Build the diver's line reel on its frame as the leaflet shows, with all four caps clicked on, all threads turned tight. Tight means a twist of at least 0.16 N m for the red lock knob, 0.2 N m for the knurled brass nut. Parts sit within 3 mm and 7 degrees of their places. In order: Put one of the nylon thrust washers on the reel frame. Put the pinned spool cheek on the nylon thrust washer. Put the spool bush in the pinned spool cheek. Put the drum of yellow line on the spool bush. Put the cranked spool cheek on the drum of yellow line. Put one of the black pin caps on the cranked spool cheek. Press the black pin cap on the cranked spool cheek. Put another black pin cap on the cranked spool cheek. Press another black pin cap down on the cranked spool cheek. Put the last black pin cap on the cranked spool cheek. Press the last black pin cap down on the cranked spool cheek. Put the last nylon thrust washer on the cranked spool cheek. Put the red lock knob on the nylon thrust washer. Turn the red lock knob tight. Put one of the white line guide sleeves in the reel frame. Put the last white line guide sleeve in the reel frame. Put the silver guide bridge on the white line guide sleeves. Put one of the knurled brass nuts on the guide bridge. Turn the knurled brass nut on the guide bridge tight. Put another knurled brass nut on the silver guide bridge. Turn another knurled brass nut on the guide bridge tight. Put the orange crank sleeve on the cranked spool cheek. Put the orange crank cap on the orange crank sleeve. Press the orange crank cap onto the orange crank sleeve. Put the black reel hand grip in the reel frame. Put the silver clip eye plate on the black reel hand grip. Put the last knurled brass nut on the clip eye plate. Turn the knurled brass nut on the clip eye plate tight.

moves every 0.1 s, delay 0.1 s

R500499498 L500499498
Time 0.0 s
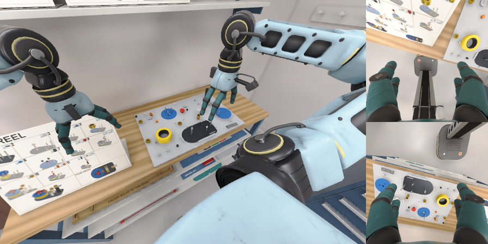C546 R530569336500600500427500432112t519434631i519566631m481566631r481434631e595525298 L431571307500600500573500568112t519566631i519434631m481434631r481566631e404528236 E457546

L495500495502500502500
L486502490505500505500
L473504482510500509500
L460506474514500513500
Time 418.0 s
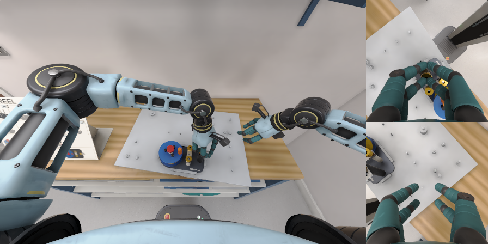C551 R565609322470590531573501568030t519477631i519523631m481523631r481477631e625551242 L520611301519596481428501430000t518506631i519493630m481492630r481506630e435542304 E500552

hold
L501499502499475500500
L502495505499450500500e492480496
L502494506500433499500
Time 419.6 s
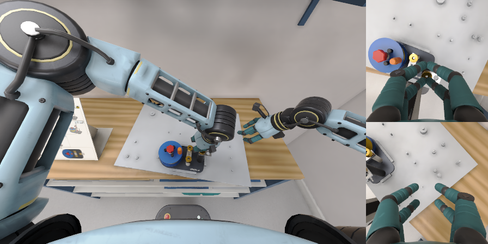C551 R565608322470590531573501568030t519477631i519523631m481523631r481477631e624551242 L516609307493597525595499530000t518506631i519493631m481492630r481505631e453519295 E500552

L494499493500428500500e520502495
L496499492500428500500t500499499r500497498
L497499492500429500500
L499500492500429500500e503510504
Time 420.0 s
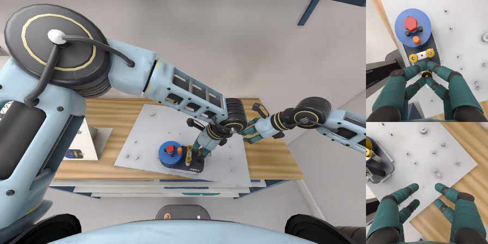C551 R565608322470590531573501568030t519477631i519523631m481523631r481477631e624551242 L514609305475597507525500597000t518507631i519493631m481492630r481505630e460521293 E500552

L500500493499429500500t500498499e495511507
L502502493499428500500e492511508
L502504494499437500500
L500506497500478500500
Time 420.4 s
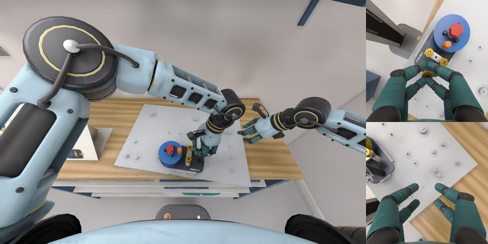C551 R565608322470590531573501568030t519477631i519523631m481523631r481477631e624551242 L515610302479597484441501581000t518507630i519494630m481492630r481505630e458523295 E500552

L497506501500525500500
L496504503500558500500
L497504505500570500500
L498504505501573500500
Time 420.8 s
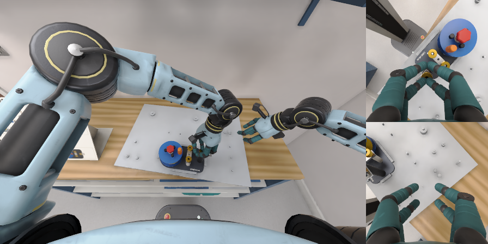C551 R565608322470590531573501568030t519477631i519523631m481523631r481477631e625551242 L515611302477597488454500589000t518507630i519494630m481492630r481505630e459525296 E500552

L500504506501573500500
L501503506501573501500
L503503505501573501500
L504503504501573501500e488496502
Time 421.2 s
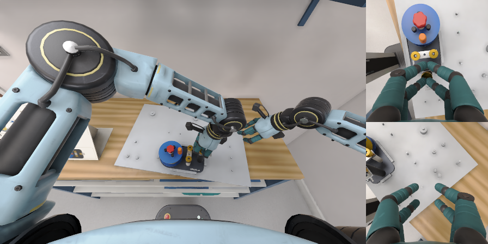C551 R565608322470590531573501568030t519477631i519523631m481523631r481477631e624552242 L515611306478597513549499587000t518507630i519494630m481492629r481505630e457524296 E500552

L505503503501574501500e484496503
L505503502501574501500e480498504
L505503501501574501500r500497499
L505503499501573501500m500502499r500498499
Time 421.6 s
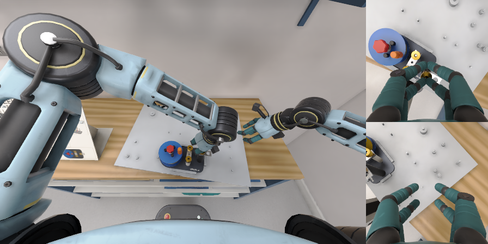C551 R565609322470590531573501568030t519477631i519523631m481523631r481477631e624552242 L517611307494597525596499527000t518507630i519494630m481492629r481505630e452522297 E500552

L505503498501573500500
L505503496501573500500
L504503495501573500500m500501500
L503503494501573499500
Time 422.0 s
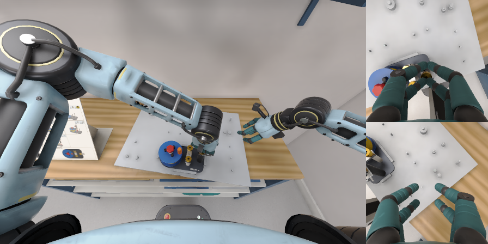C551 R565608322470590531573501568030t519477631i519523631m481523631r481477631e624551242 L520611306518597519575499434000t518507630i519494630m481492629r481505629e439527300 E500552

L501503493501573499500r500498500e479523507
L500503493501574499500
L499503493501574499500
L497504493500574499500
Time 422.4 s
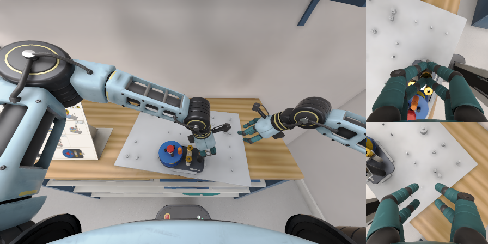C551 R565608322470590531573501568030t519477631i519523631m481523631r481477631e624551242 L521611304526596499496500400000t518507630i519494630m481492629r481505629e434535303 E500552

L496504494500569499500
L497504495500549499500
hold
hold
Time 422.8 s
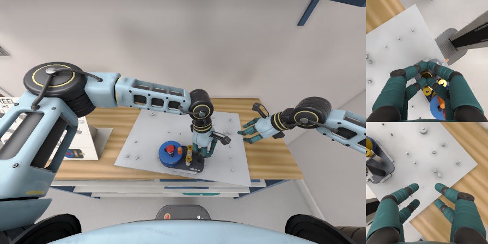C551 R565608322470590532573500568030t519477631i519523631m481523631r481477631e624551242 L520611302520596482433500426000t518507630i519494630m481492629r481505629e435541304 E500552

hold
hold
L501499502500477499500
L502495504500452499500e491479496
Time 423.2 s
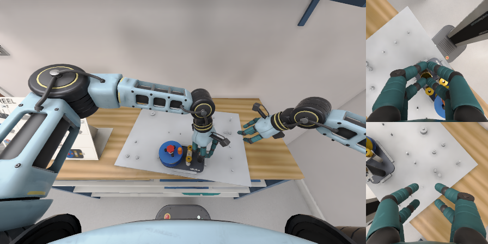C551 R565608322470590531573501568030t519477631i519523631m481523631r481477631e625551242 L520611301518596481428500430000t518507630i519494630m481492629r481505629e436542304 E500552

L502494505500434499500
L501494505500429499500r500497499
L499497505500428499500m500502499
L498498505500428499500
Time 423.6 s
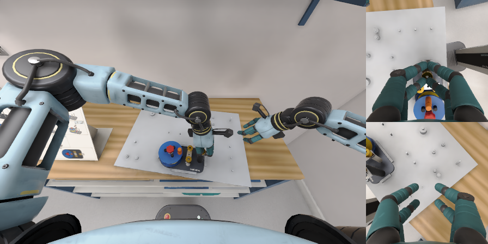C551 R565608322470590531573501568030t519477631i519523631m481523631r481477631e624551241 L521610303526596497488500401000t518507630i519494630m481492630r481505630e433533302 E500552

L496499505500428499500r500497499
L495499505500428499500m500503499
L494499504500428500500e531480490
L493499503500428500500e533484490
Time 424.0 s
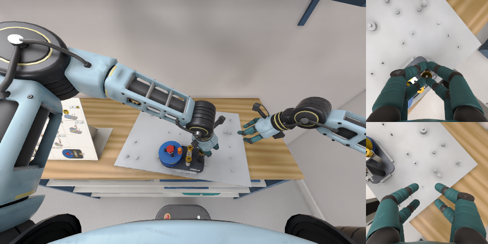C551 R565608322470590531573501568030t519477631i519523631m481523631r481477631e624551242 L520609306520596518570499428000t518507630i519494630m481492630r481505630e440524299 E500552

L492499501500428500500r500497499e533488490
L492500499500428500500
L492500497500428500500
L492499496500428501500
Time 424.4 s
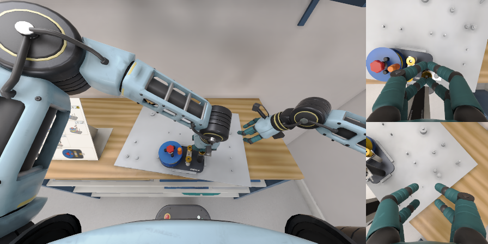C551 R565609322470590531573501568030t519477631i519523631m481523631r481477631e624551242 L517610307499597526600499509000t518507630i519494630m481492630r481505630e451519295 E500552

L493499494500428501500
L495499493500429500500
L496500492500429500500
L497500492500429500500e510504498
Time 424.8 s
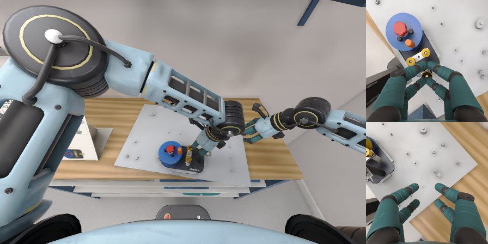C551 R565609322470590531573501568030t519477631i519523631m481523631r481477631e624551242 L515609306479597514556500583000t518507630i519494630m481492630r481505630e458521294 E500552

L498500492500429500500e504507502
L500499492500428500500r500496499e496510506
L502501493499428500500
L502504494499437500500
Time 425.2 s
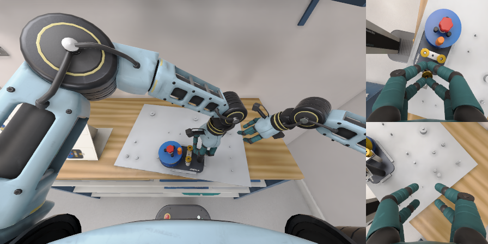C551 R565608322470590531573501568030t519477631i519523631m481523631r481477631e624551242 L514609302477597490460500592000t518507630i519494630m481491630r481505630e459523295 E500552

L500506497500478500500
L497507501500525500500
L496505503500558500500
L497504505500570500500
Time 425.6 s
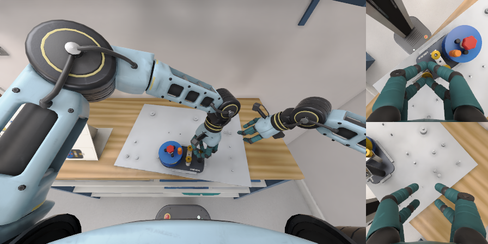C551 R565608322470590531573501568030t519477631i519523631m481523631r481477631e625551241 L515611302480597484438500578000t518507630i519494630m481491630r481504630e459524295 E500552

L499504506500573501500r500497499
L500504506500573501500
L502504505500573501500t500497499
L503503504501573500500
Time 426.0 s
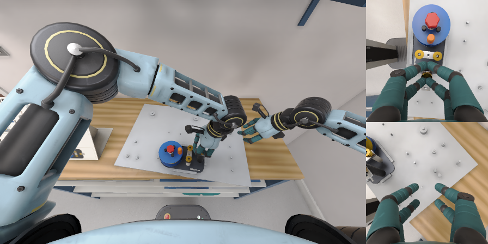C551 R565608322470590531573501568030t519477631i519523631m481523631r481477631e625551242 L514611305476597508529500596000t518507630i519494630m481491630r481504630e459524296 E500552

L504503503501574500500e487495502
L505503502501574501500t500498499e484496503
L506503501501574501500r500498499e481498504
L506504500501573501500
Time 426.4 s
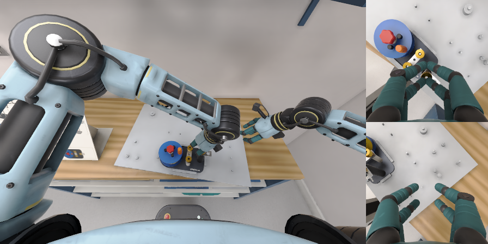C551 R565608322470590531573501568030t519477631i519523631m481523631r481477631e624551242 L516611307489597523588499548000t518507630i519494630m481492629r481504630e454522296 E500552

L506504498501573500500
L505503497501573500500i500504498
L505503496501573500500
L504503494501573500500m500502500
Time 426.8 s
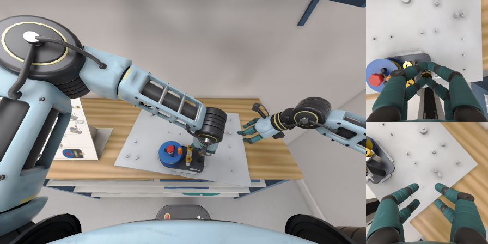C551 R565608322470590531573501568030t519477631i519523631m481523631r481477631e624551242 L519611307511596524592499462000t518507630i519494630m481492629r481504629e445524299 E500552

L503503493501574500500
L502504493501574499500
L500504492500573499500r500498500
L499504492500573499500
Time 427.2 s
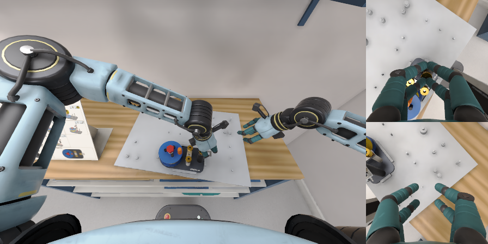C551 R565608322470590531573501568030t519477631i519523631m481523631r481477631e624551242 L521611305525596507528500404000t518507630i519494630m481492629r481505629e435531301 E500552

L497504492500573499500m500501500
L496504493500569499500r500499499e507525505
L497504495500549499500e508517503
Le505507501
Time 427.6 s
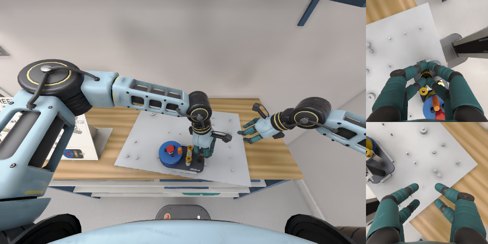C551 R565609322470590531573501568030t519477631i519523631m481523631r481477631e625552242 L520611302522596485445500417000t518507630i519494630m481492629r481504629e434540304 E500552

hold
hold
hold
L501498501500477499500
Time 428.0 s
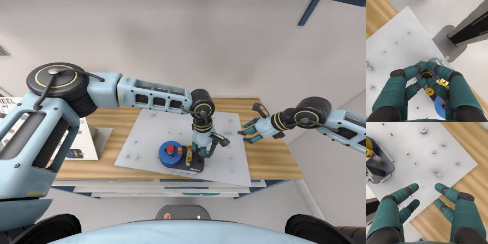C551 R565608322470590531573501568030t519477631i519523631m481523631r481477631e625551242 L520611301519596481429500430000t518507630i519494630m481492629r481505629e436541304 E500552

L502494503500452499500i500503499
L502494505500434499500t500498499
L500495505500429499500e500469493
L499497505500428499500t500502501i500498501m500498501r500503502e508467492
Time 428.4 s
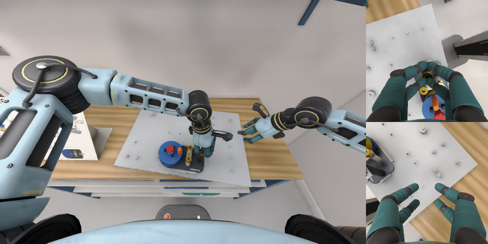C551 R565608322470590531573501568030t519477631i519523631m481523631r481477631e624551241 L521610303526596494477500403000t518507630i519494630m481491630r481505629e433534302 E500552

L498498505500428499500e516468491
L497499505500428499500m500499501r500502502e522473491
L495500505500428499500t500499500i500500501m500500501r500500501e527477490
L493500504500428499500i500501500m500501500r500499500e530481490
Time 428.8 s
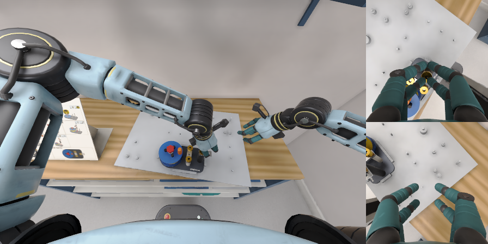C551 R565609322470590531573501568030t519477631i519523631m481523631r481477631e624551242 L521610306521596516561500421000t518509631i519492631m481490631r481508631e440524299 E500552

L492499503500428500500t500498500i500502500m500503500r500498500e532486490
L492499501500428500500t500500499i500502498m500501499r500498498e532491491
L492499499500428500500t500497498i500508496m500506497r500493496e531495492
L492499497500428500500t500493496i500512494m500511495r500488494e529499493
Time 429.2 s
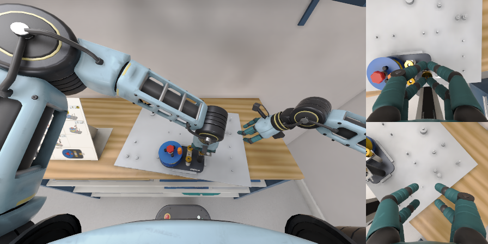C551 R565608322470590531573501568030t519477631i519523631m481523631r481477631e624551242 L518610307504596526599499487000t518507631i519493631m481491631r481507631e448520296 E500552

L493499496500428500500t500492497i500512494m500511495r500488495e526501494
L494500494500429500500t500498500i500503499m500502499r500497499
L495500493500429500500t500499500r500498499
L495500492500429500500i500502499
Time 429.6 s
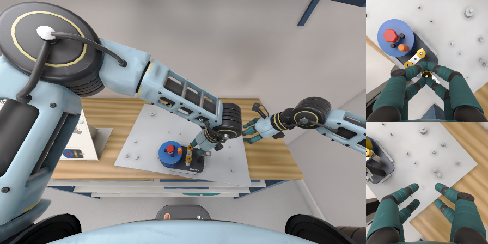C551 R565609322470590531573501568030t519477631i519523631m481523631r481477631e624551242 L515610306483597519572499569000t518507630i519495630m481493630r481505630e457520294 E500552

L497499492500428500500t500499499
L499499492499429500500
L500500492499429500500e496512507
L501502493499429500500
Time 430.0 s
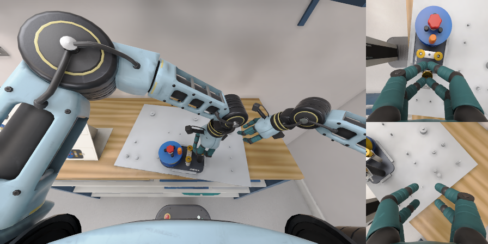C551 R565609322470590531573501568030t519477631i519523631m481523631r481477631e624551242 L514610303474597498492500600000t518507630i519494630m481492630r481505630e460522294 E500552

L502504494500436500500
L500506497500477500500
L497506501500524500500
L496505504500558500500
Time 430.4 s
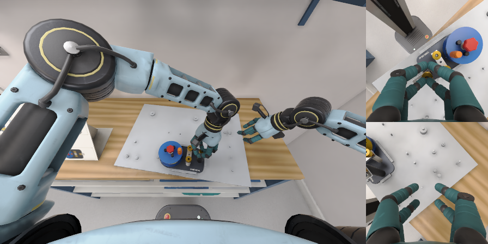C551 R565608322470590531573501568030t519477631i519523631m481523631r481477631e624551241 L515611301482597481429500570000t518508630i519494630m481492630r481505630e458524295 E500552

L497504505500570500500i500503498
L499504506500573501500t500498499
L500504506501574501500i500503499
L502503506501574501500
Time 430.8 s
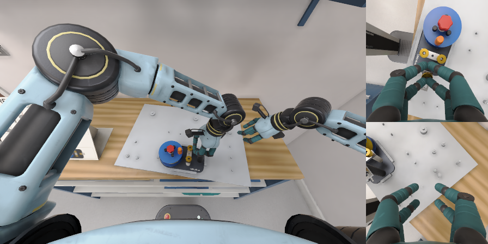C551 R565608322470590531573501568030t519477631i519523631m481523631r481477631e625552242 L514611304475597499496500600000t518507630i519494630m481492629r481505629e460525296 E500552

L503503505501574501500
L505503504500573501500i500504499
L506503503501573501500e483498504
L506504501501573500500e479498504
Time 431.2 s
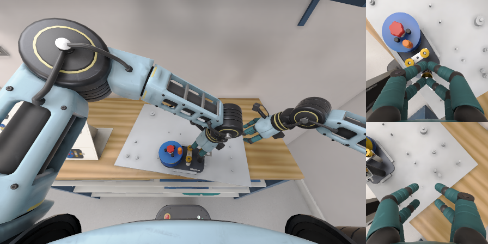C551 R565608322470590531573501568030t519477631i519523631m481523631r481477631e625551242 L516611307486597521582500557000t518507630i519494630m481492629r481505629e455523296 E500552

L506503500501574500500e476500505
L505504499501574500500m500502500e473505507
L505504497501573500500e472509508
L505504496501573500500r500498500e471513508
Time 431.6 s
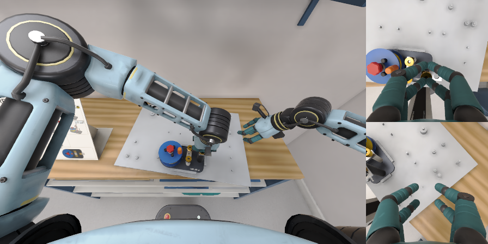C551 R565608322470590532573501568030t519477631i519523631m481523631r481477631e624551242 L518611307505597525599499483000t518508630i519494631m481492629r481505629e447523298 E500552

L504504495501573500500e473518508
L503504494501574500500e475522508
L502504493501573499500m500501500
L501504493501573499500r500499500
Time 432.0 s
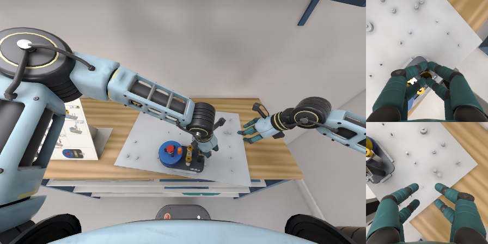C551 R565608322470590531573501568030t519477631i519523631m481523631r481477631e625551242 L521611305524597510539500408000t518508630i519495631m481492629r481505629e436530301 E500552

L499504493500573499500
L497504493500574499500
L497504493500570498500
L497504495500549498500
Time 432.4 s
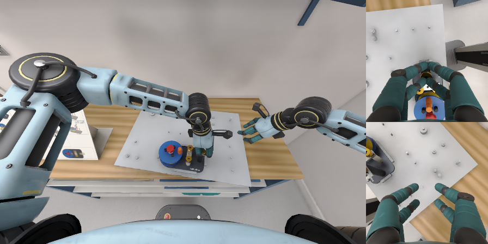C551 R565608322470590531573501568030t519477631i519523631m481523631r481477631e625551242 L521611302523597488453500412000t518508630i519494631m481492629r481505629e434540304 E500552

hold
L500504498500508499500
hold
hold
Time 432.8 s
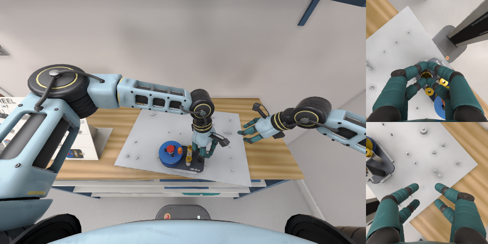C551 R565608322470590531573500568030t519477631i519523631m481523631r481477631e625551242 L520611301519596481429500430000t518508630i519494631m481492629r481505629e435542304 E500552

L501499501500477499500e494489498
L503495503500452499500
L502494505500434499500
L501495505500429499500r500498499
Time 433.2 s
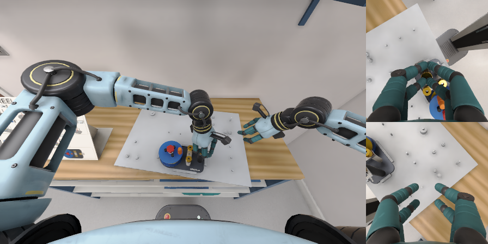C551 R565608322470590531573501568030t519477631i519523631m481523631r481477631e625551241 L521611302523596486448500415000t518508630i519495631m481492630r481506630e434539303 E500552

L498497506500428499500
L497498506500428499500
L496499505500428499500e523472491
L495499504500428499500e528475490
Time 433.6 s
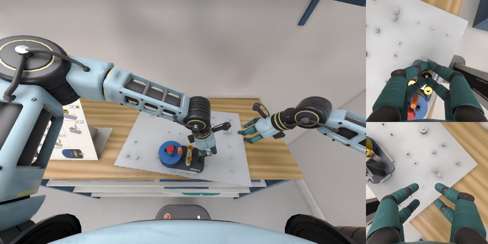C551 R565608322470590531573501568030t519477631i519523631m481523631r481477631e625551242 L521609305525596509532500405000t518508630i519495631m481492630r481505630e436528300 E500552

L494499504500428500500i500503498m500502499r500498499e531480490
L493499503500428500500e532486490
L492499501500428500500r500497499e532491491
L492500499500428500500m500503499e531495492
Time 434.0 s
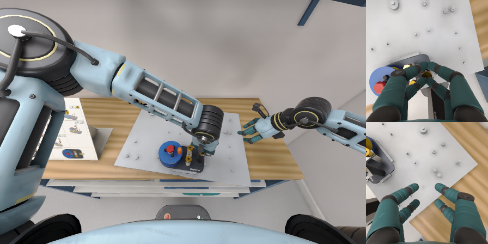C551 R565608322470590531573501568030t519477631i519523631m481523631r481477631e624551242 L518610307507597525597499476000t518508630i519494630m481492630r481505630e448520296 E500552

L492500497500428500500i500503499
L493499496500428500500
L494499494500428500500
L495499493500429500500
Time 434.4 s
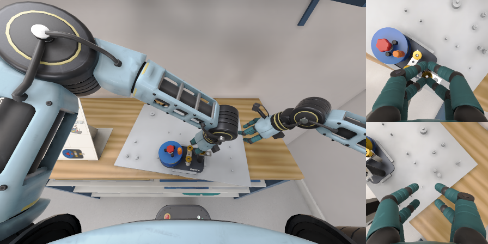C551 R565609322470590531573501568030t519477631i519523631m481523631r481477631e624551242 L516610307487597522586499551000t518508630i519494630m481492630r481505630e455520294 E500552

L495500492500429501500
L496500492500429501500
L499500492500429500500e503509503
L500500492500428500500e496510506
